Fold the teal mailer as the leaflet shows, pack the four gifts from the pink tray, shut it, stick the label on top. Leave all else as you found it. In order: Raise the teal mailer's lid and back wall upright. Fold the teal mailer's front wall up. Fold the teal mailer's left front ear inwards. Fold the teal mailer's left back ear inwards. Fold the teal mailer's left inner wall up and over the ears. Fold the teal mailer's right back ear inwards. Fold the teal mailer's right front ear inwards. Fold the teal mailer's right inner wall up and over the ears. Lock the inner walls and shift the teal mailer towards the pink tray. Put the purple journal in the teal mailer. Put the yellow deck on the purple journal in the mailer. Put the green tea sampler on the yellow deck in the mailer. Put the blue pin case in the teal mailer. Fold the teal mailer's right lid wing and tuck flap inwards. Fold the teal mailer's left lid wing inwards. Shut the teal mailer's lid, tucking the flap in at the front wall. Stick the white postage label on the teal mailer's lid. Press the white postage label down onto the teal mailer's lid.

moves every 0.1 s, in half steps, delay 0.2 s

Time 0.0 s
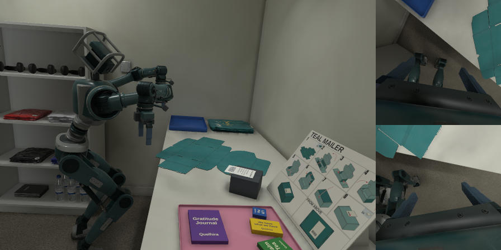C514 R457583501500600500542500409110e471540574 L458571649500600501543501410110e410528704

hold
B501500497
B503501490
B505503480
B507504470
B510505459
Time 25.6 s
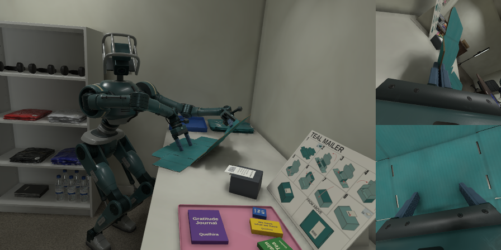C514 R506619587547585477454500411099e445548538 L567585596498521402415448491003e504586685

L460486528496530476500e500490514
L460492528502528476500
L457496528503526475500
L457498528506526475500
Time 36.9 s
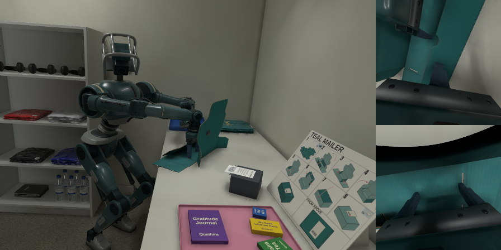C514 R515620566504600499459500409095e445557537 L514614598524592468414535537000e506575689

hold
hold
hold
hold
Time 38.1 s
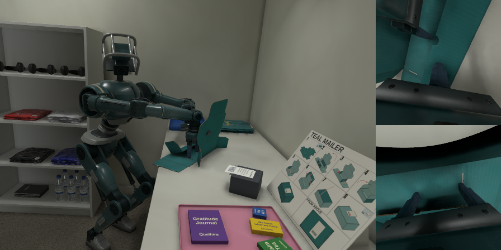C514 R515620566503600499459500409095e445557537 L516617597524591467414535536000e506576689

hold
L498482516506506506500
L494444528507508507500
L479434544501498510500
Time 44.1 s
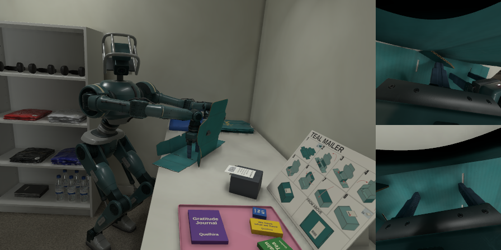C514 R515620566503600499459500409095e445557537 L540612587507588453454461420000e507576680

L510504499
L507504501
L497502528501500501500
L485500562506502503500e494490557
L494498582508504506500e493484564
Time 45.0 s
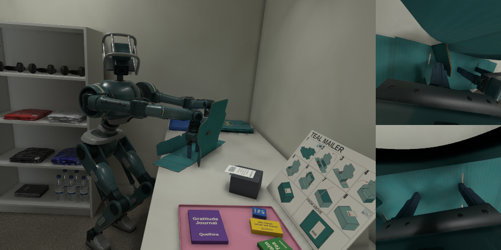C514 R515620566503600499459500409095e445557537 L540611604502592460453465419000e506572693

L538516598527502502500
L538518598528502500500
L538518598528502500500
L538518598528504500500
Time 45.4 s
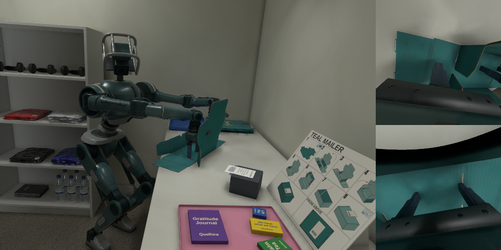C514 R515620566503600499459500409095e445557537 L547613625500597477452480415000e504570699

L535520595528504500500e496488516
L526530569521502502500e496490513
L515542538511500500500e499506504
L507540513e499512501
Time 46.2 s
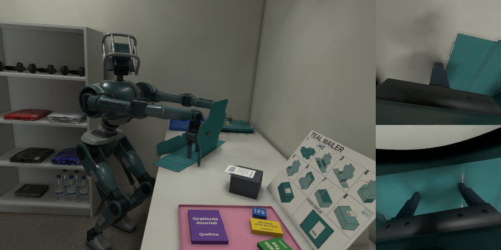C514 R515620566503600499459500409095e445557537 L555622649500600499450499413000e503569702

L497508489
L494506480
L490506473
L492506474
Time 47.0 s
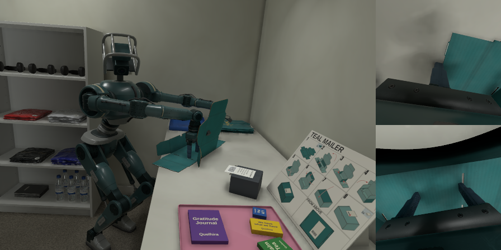C514 R515620566503600499459500409095e445557536 L554622646500600501451501413000e504569701

L492468477
L487464473
L485464467
L482464462
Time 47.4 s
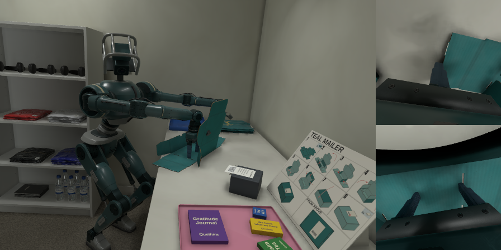C514 R515620566503600499459500409095e445557537 L553615645500600502451501413000e504567700

L478466455
L479472456494502503500
L503494497486502508500
L531520543473502515500
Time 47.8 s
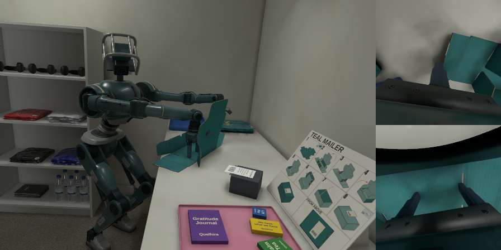C514 R515620566503600499459500409095e445557537 L550606639500600501451501413000e506564697

L538548555467500518500
L524562536467500518500e484520532
L504562504472500517500e490524515
L492546480477500514500e493526504
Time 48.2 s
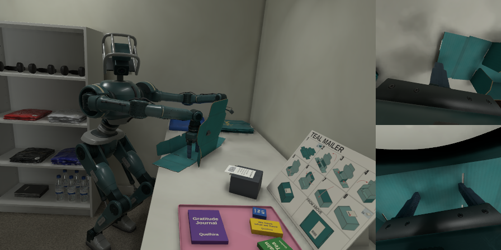C514 R515620566503600499459500409095e445557537 L554612646489598483451480415000e503568703

L483514466474500514500e497520500
L479478459469500517510e500510500
L472458443469502520507e500506494
L465454433473504518519e503502492
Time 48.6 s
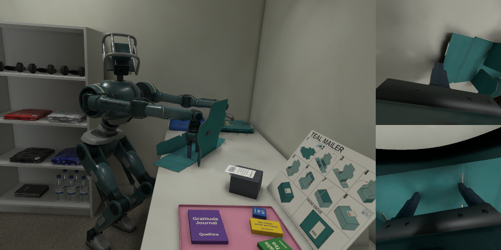C514 R515620566503600499459500409095e445557536 L553617645480591464455459420000e501572705

L472444449484500510500
L471434453493500504531
L464440446
L455452437501500501530
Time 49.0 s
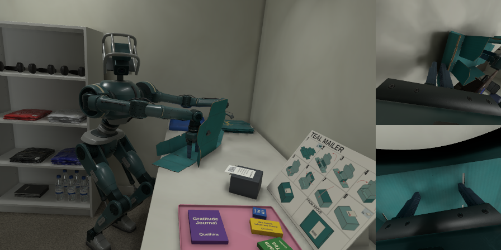C514 R515620566503600499459500409094e445557536 L546606633471582450459443429018e502571703

L450470435
L447486432499502501527
L444506432
L447520435499500501508e504508484
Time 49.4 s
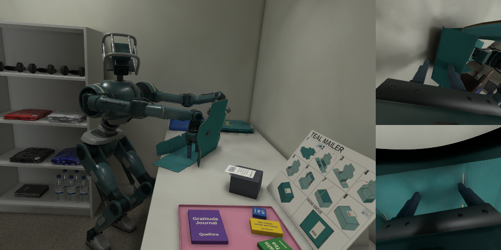C514 R515620566503600499459500409094e445557536 L536596620471582450459443429055e504570700

L458530452501500501500
L472532472504500499495
L483530483509502497500
L492526489514502494500
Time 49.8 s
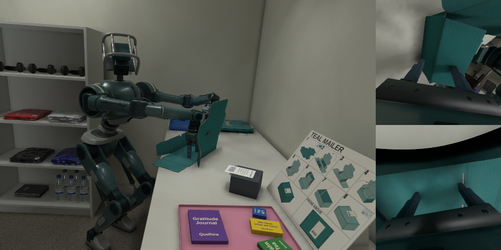C514 R515620566503600499459500409094e445557536 L526599608471582450459442429063e504572698

L496522493526502492500
L497520497533504490500
L497520497538506490500
L499522499540504489500
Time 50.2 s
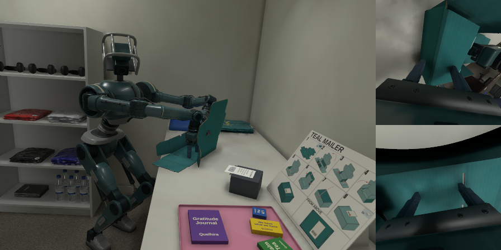C514 R515620566503600499459500409094e445557536 L523603606475589462456454423062e506570692

L499520499538504490500
L499520501540502492497
L499522501538502493500
L500522503534502495491
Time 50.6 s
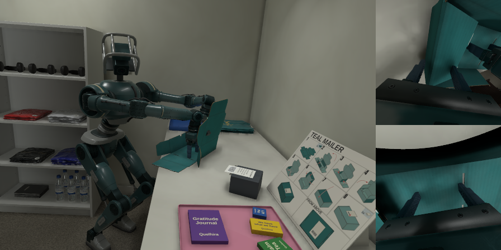C514 R515620566503600499459500409094e445557536 L522607606480597489451481415062e509566680

L500522506524502502500e502486467
L500520508513500510490e502492482
L501522513508500514500e500496494
L503524514508500514490e500496494
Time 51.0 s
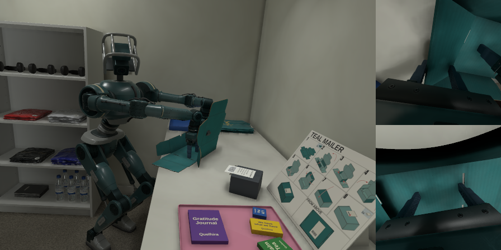C514 R515620566503600499459500409094e445557537 L521610607482598510450500413050e510564672

L503528517510500513490e500500494
L504532521510500513490e500506494
L504534524510500510490e500506500
L505536528510500507490e500510506
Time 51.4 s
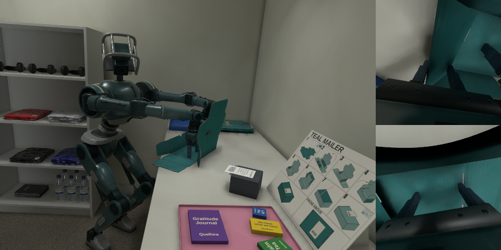C514 R515620566503600499459500409094e445557537 L522611607473596513450498414044e510562670

L505536531511500506500
L507538533
L505546531513500501490
L505556531
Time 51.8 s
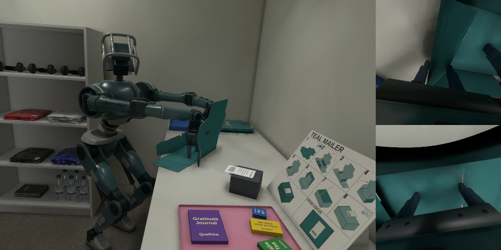C514 R515620566503600499459500409095e445557537 L522612608469594513450495414041e510563670

L504566530513500501490
L504574530514500500490
R496536499497498506500 L504574530514500500490
L505566528513498499490
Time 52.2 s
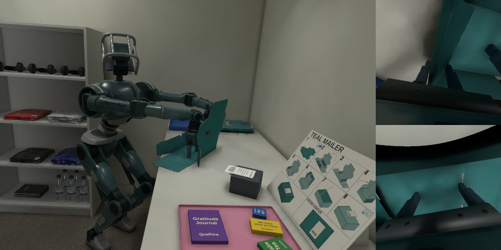C514 R515620566503600499459500409096e446557537 L521615609468594513450494414037e509565671

L505558525511498500470
hold
L508554528
hold
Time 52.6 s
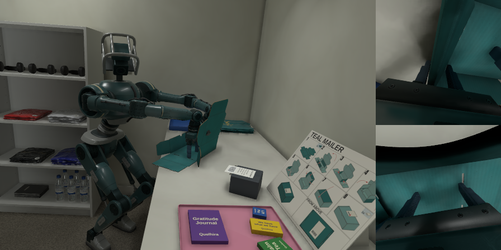C514 R515620566503600499459500409096e446557537 L521617609468594512449494414038e509566671

hold
hold
hold
L505550525
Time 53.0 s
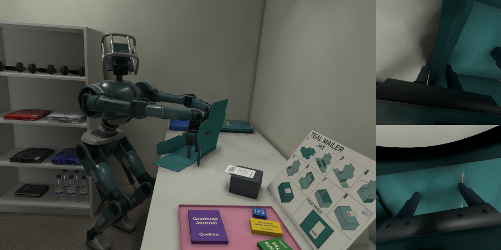C514 R515620566503600499459500409096e446557537 L521618610469594514449496414035e509566671

hold
hold
hold
hold
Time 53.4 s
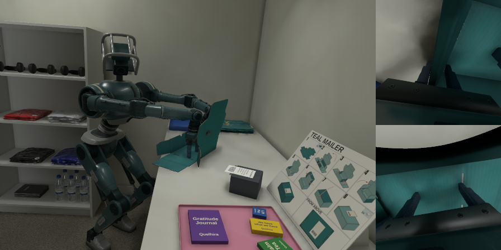C514 R515620566503600499459500409096e446557537 L521618610471594515448497415032e509566671

hold
hold
hold
hold
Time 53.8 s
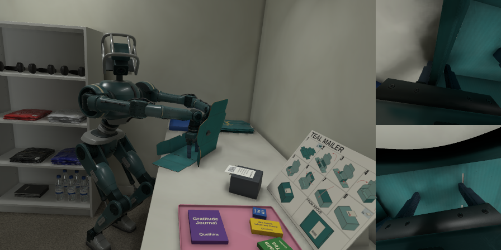C514 R515620566503600499459500409096e446557537 L522618610472595515448498415030e509565671

hold
hold
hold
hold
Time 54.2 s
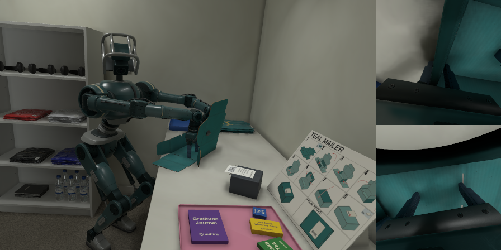C514 R515620566503600499459500409096e446557537 L522619611473595516447499415026e509565672

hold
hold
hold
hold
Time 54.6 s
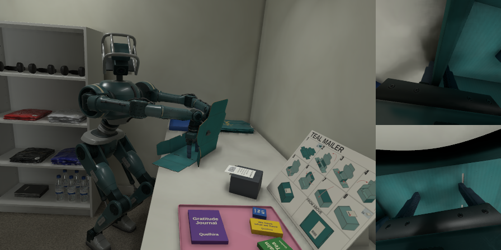C514 R515620566503600499459500409096e446557537 L522619611474595515447499415021e509565672

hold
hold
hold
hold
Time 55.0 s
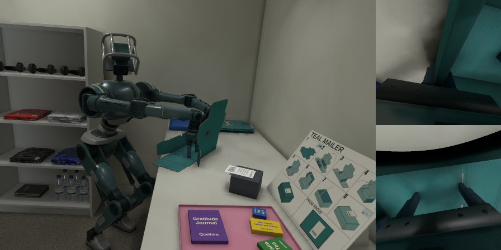C514 R515620566503600499459500409096e446557537 L523619612474595515448500414016e509565673

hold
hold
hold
L491540506507498513496
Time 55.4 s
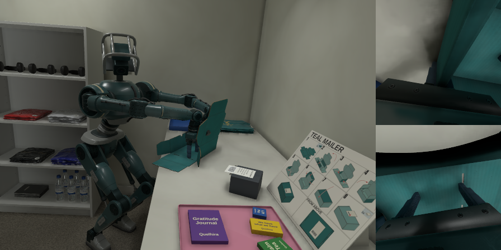C514 R515620566503600499459500409096e446557537 L523619612474595516449500414009e509565673

hold
R496524496497498503460 L491540506506498514510
R494492494499500501460 L491544506506498514504
R490470487503506500460 L491546508
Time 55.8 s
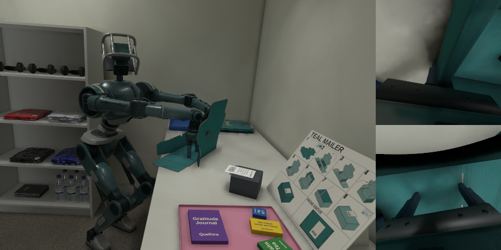C514 R515620566503600499459500409096e445557537 L523619612474595516449500414009e509565673

R489468477511514492460 L493544513
R486488472517522486460 L491546514
R483500469518524485460 L493548516
R483502472520524486460 L491550517
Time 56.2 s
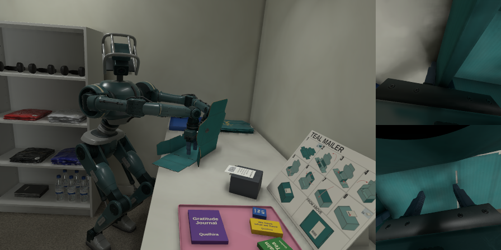C514 R512615563507600505453507412061e439555527 L523620612474596514449499414013e509566674

R483502469520526486460
R485502467521526485462 L491548517
R485502467521524485500
R485504465520524486500 L491546517511498517493
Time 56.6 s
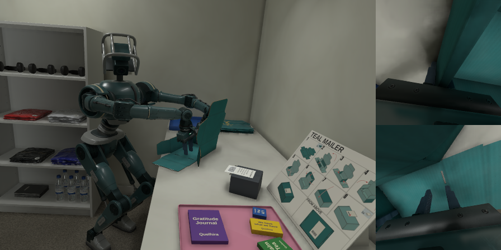C514 R507614556521596517439526425025e427557514 L523620612475596513449499414013e509566674

R486504460521524487500e439510459 L493544516
R486504457524522490500 L494540517
R488504456527520493500 L493536516
R488504453528520497500 L494532514
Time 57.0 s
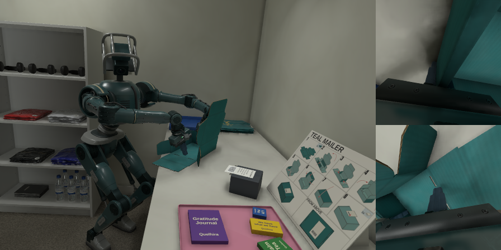C514 R503614548535590527431544442000e414560505 L523620612475596513449499414010e509566674

R486504452530518499500
R486506449533518499500 L494532514511498517500
R490506448531518497500
R503506449527516499500
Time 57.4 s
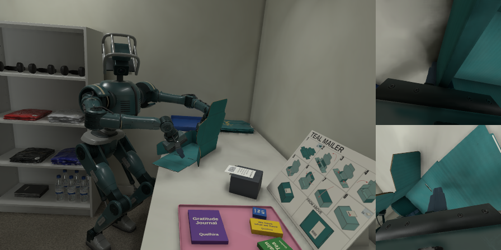C514 R500614538542581540426556463000e403565500 L523620612475596514449499414010e509566674

R533508456517510500500
R562510461508506500500
R577508464
R581508465
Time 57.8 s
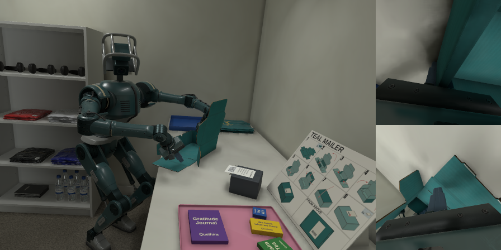C514 R503615528547573549424562481000e405570501 L523620612476596514449499414010e509566674

R585506472
R582508489
R571510520500500500500
R542512537
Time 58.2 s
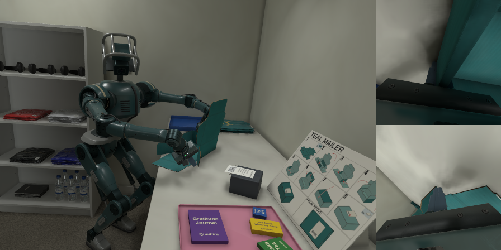C514 R520615521548573549424562482000e423571512 L523620612476596514449499414010e509566674

R493510532
R448508524497502500500e427498443
R431506529497504497500e408492436
R432504545494506494500
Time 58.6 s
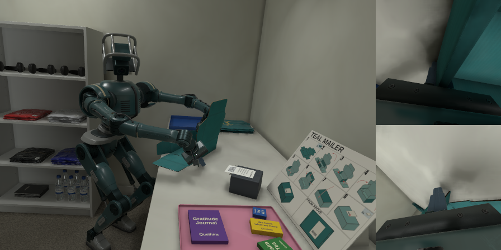C514 R524617527548573549424562482000e421571510 L523620612476596514449500414010e509566674

R444500555484500493500
R459490552476494493500
R476484552472488494500
R488484551468484496500
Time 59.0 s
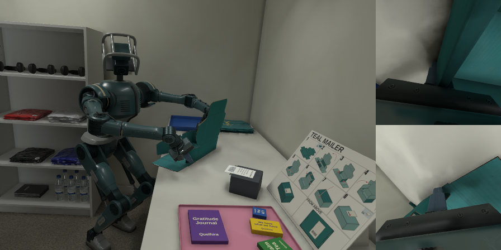C514 R510616536553574541427564477000e407567502 L523620612476596514448499414010e509566674

R501486552467480498500
R511486551469478500500
R522490548470478498500
R531494545470478498500
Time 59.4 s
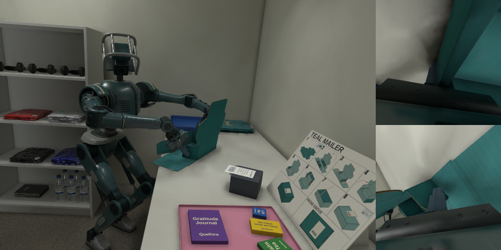C514 R507612547551581530433559454000e412560503 L523620612475596514449499414010e509566674

R539498540470476498500
R551500534473476498500e558480541
R568502526479474501500
R576502515484476504500
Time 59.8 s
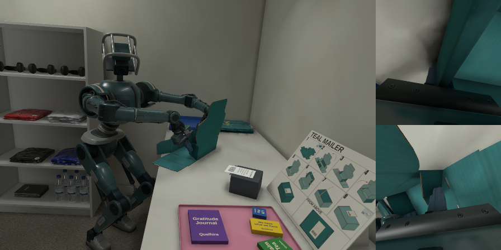C514 R513610557548585519444547432000e424555511 L523620612476596514449499414010e509566674

R551504506491486503500
hold
hold
hold
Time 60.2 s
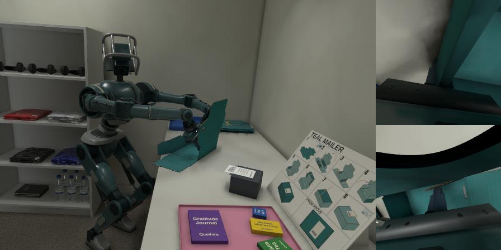C514 R524610560544588517453539420000e433555519 L524620612475596513450499413010e509566674

R472502491501500501500
R439498484501498507500
R429498468501498510500
R437500456500498511500
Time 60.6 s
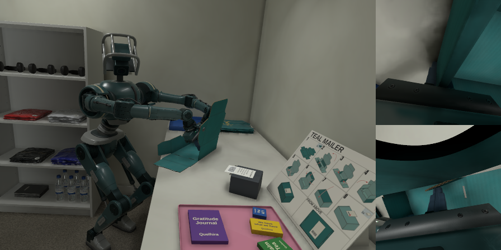C514 R520610559544588518454539420000e429554515 L524620612475596513450499413010e509566674

R438502454500498511500
R431506461499498510500
R421512471
R412518482496500501500e431494464
